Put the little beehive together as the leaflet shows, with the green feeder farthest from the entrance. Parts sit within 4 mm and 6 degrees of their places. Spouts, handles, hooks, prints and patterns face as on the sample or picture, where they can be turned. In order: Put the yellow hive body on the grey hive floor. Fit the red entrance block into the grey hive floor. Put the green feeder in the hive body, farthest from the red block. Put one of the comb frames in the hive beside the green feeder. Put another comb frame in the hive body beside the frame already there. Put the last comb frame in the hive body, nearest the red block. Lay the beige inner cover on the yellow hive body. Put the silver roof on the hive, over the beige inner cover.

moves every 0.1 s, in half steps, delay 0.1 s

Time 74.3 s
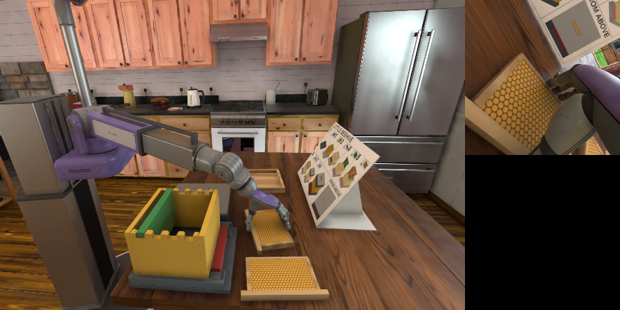C522 R525618399504597475599500516093t516487621i521608617m504606622r487605619l472598600e475566417

R489422498501514505500
R483404497503520507500t497515501r501496501
R474394496504528509500
R466390494504532512500
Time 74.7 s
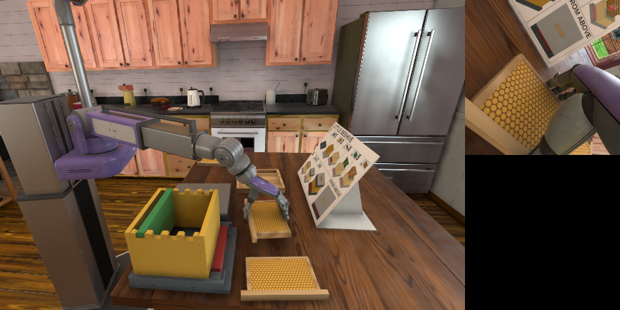C522 R523605398498597476600503507093t516487621i521608617m504606622r487605619l472598600e475554418

R459394494503536511500t496514501r500495502
R456398492503538511500
R453410493503538511500
R451420492502538508500
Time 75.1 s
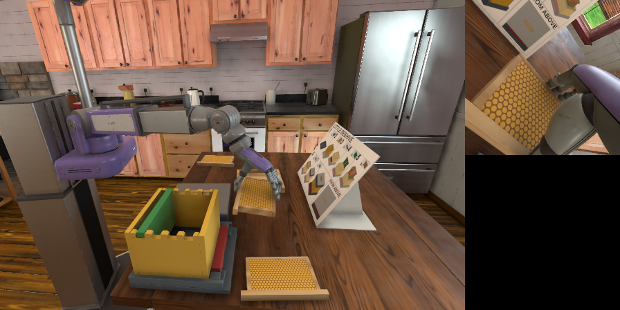C522 R515585397486597480598511483093t515487621i522608617m504606622r488605619l472598600e473535421

R449434492500540507500
R449444492500540507500
R448454494501540505500
R448462494500538504500
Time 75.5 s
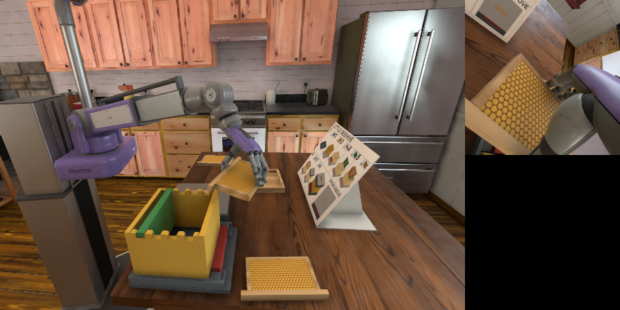C522 R505571396477596487589516457093t515487621i522608617m504606622r487605619l472598600e469522423

R446472493498540503500
R447478491498540503500
R449484492496540502500
R449490492496538502500
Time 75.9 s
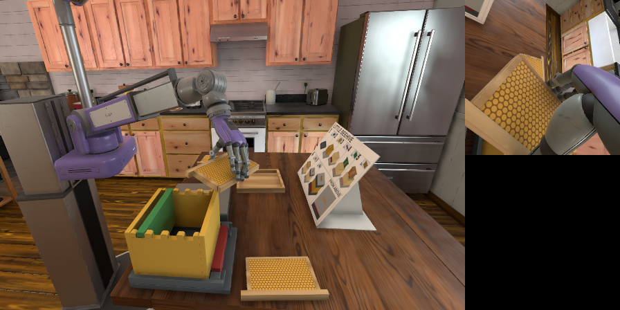C522 R494565394472596494573517434093t515487621i522608617m504606622r487605619l472598600e465517425

R450494493495538501500
R450498493495538501500
R452502494493540500500
R452508494493540500500
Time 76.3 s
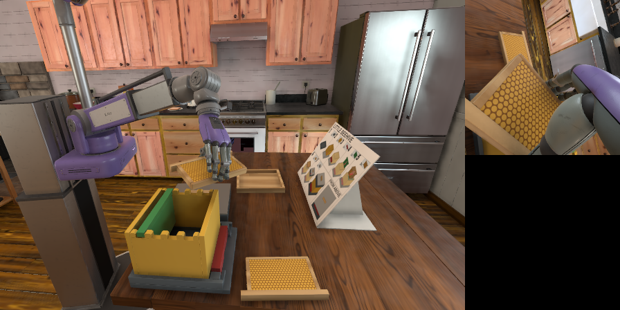C522 R484563393471596498553515416093t515487621i522608617m504606622r487605619l472598600e460517427

R454512495491538499500
R456516495491538499500
R458520496491538499500
R461526495491538499500
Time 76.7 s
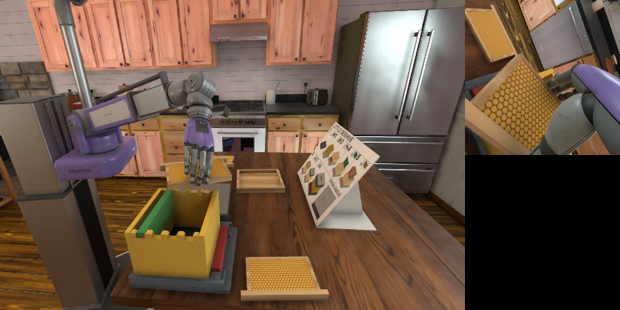C522 R475566392472596501527509404093t515487621i522608617m504606622r487605619l472598600e457520429

R465530495489534498500
R470532496489532498500
R478532498491528499500
R484530500494522499500t496514501i500486504r501495502
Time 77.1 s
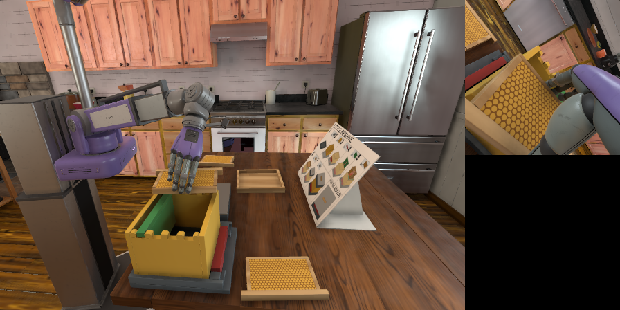C522 R468572391473596502503502400093t515487621i522608617m504606622r487605619l472598600e456527430

R491528499496512500500
R496524500
R499514502500502500500
hold
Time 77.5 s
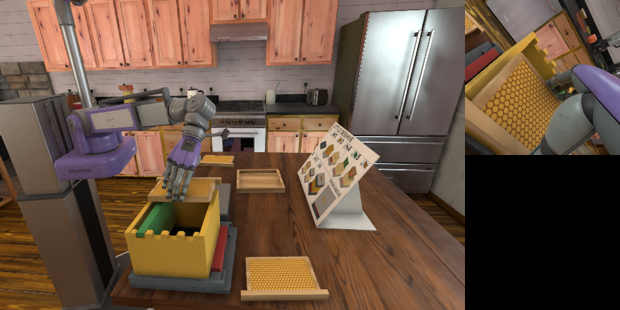C522 R466578390474597501492499400093t514487621i522608617m504606622r488606620l472598600e456533431

hold
hold
R500500500t498507501i500493503m500496501r500498501
R500502500t500499500i500500501m500499500r500499500
Ri500500499m500501500r500501500l500501500
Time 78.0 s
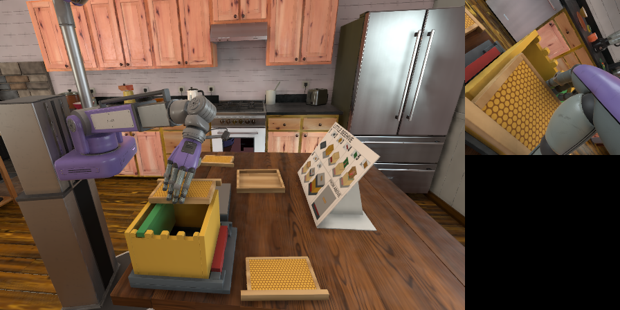C522 R466579391474597501491499400093t514487621i522609617m504607622r488606619l472598600e456533431

R497500501t500499499i500501499m500501499l500501499
Rt500500499i500503498r500502499l500502499
R497496501t500500499i500503498m500501499r500503499l500503498
R500484500501498503500t499496497i500505496m500505497r500505498l500506496
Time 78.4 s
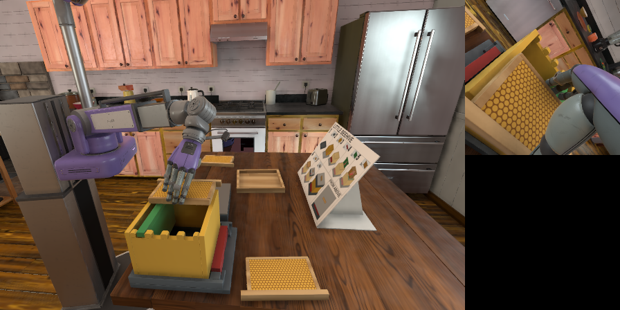C522 R466579391474597501492499400093t515485620i522611616m504608621r488607619l472599600e456534431

R500472500501494505500t500492496m500508495r500509495l500510493
R501468503503486511500t499494497r500508495
R501472505503478518500t501500500i499495503m500497502r500492503l500496502
R501474505504474524500t500509505i499490506m500490506r500485504l500490506
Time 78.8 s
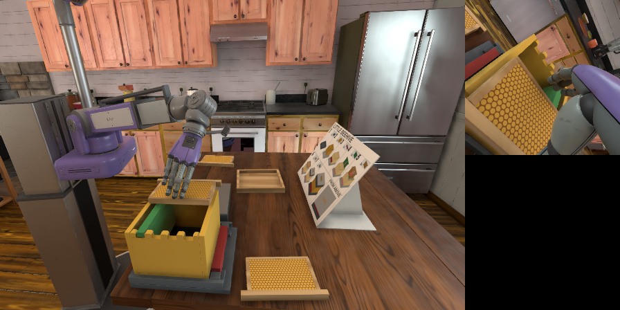C522 R466574391469595501498500400093t514478616i522615612m504616617r488616615l472609593e457530431

R503472507505470526500t501512506i500488507m500487506r500482504l500491506
R502472508505470526500t500512504i500488505m500488503r500488501l500493504
R501472510505470526500t500509502i500489504m500489501r500491500
R499472509505470526500t500506500i500490503m500489500r500491500l501495502
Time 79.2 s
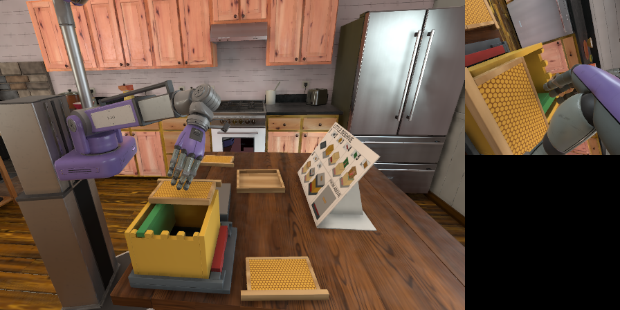C522 R466569392452588496518505402093t515491622i521602620m504601623r488597619l472598601e460527433

R501474510505468526500t500506500m500489500r500489500
R501476510505470526500t500506500i500494502m500489500r500489500l500499501
R500478512505470526500t500508500i500493501m500489500r500489500
R500478512507470527500t500510500i500491501m499489500r500489500
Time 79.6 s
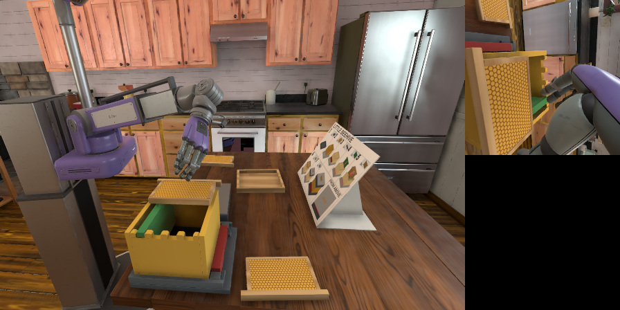C522 R466563394439578487537514408077t515498622i521592622m505588623r488584620l472594602e461524435

R500480512507468527500t500511500i500489501m499489500r500488500l500498501
R500482512505470526500t500511500i500489500m500489500r500495500l501495502
R497484512505470526500t500510500i500489500m500494500r500495500l501492503
R497484512505470526500t500509500i500491500m500495500l500490503
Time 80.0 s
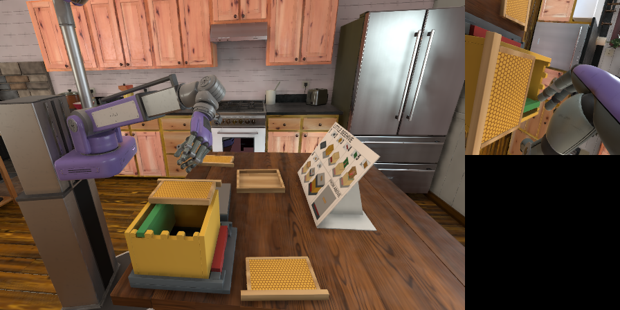C522 R466559396429566475552526419051t515511622i521579623m504574623r488573620l472592603e463522439

R497486512505470526500t500508500i500496500l500490503
R499488513505470526500t500508500i500496500l500490502
R499490513504470528500t500500499m500499500l500492502
R497492512504470528500t500501499i500494499m500498499l500492501
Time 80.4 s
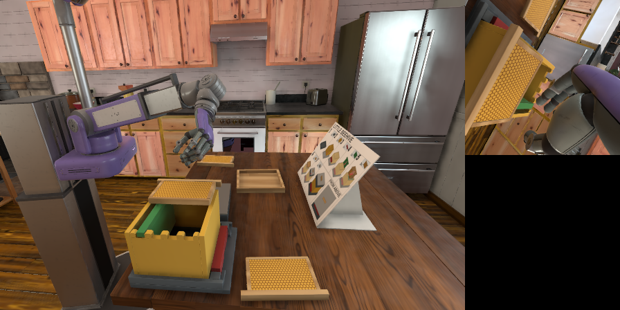C522 R465556398424553461562540433037t515520622i521572623m504571623r488571620l472579607e463522443

R497494512505470526500i500499500m500499500
R497496512505470526500t500504500
R497498512505470526500t500504500
R494500513502470527500t500502500i500499500
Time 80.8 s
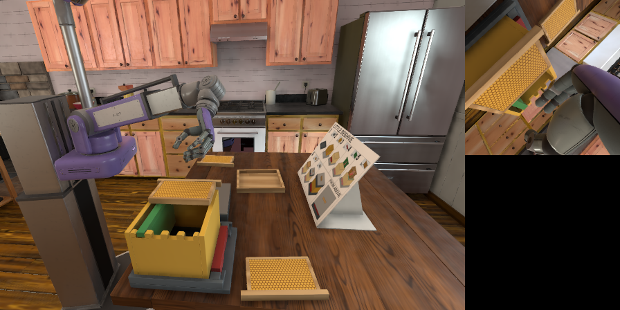C522 R465555400425540446566554448034t515521622i521570623m504570623r488571620l472573608e462523447

R494502513502470527500t501508498i500495499m500498499
R496504514503470525500t500502501i499500500m500501500
R496506514505470526500t500501501i500501500m500501500
R496510514502468527500
